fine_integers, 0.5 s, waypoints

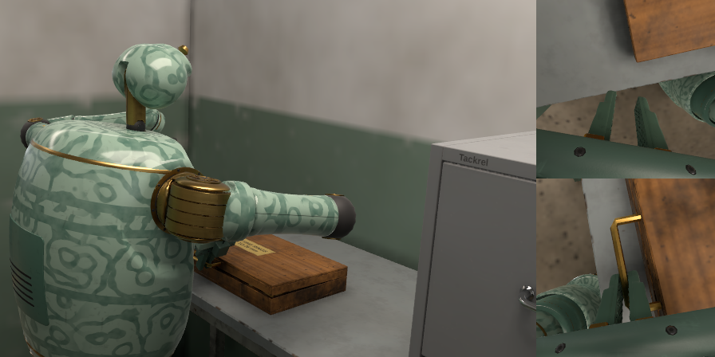R 333 125 899, 5 51 -86, 100 1 7, 9. L 339 421 1009, 1 0 -100, -42 -91 0, 24. Base. Camera -495 -1115 1474, 62 75 -23, 78 -63 5
33348,12499,89869,-19117,-19748,-5968,893,33895,42142,100902,-30652,6819,-95,2420,0,0,0

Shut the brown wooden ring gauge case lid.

33857,12553,89352,-19214,-19673,-5987,771,33999,42160,100856,-30656,6821,-78,2421,6,-4,0
